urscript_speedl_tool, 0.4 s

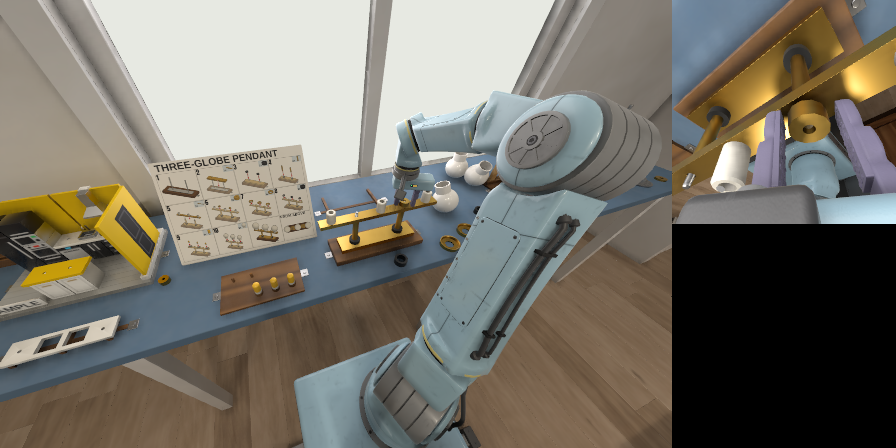R 184 411 530, 0 100 0, 99 0 -11, 36. Base. Camera 1429, 0 69 72, 100 0 0

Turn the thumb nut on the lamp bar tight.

speedl(in_tool([-0.030, 0.012, -0.001, 0.00, 0.01, -2.03]), a=5)
rq_move(127)
set_base([0.000, 0.000, 0.000])
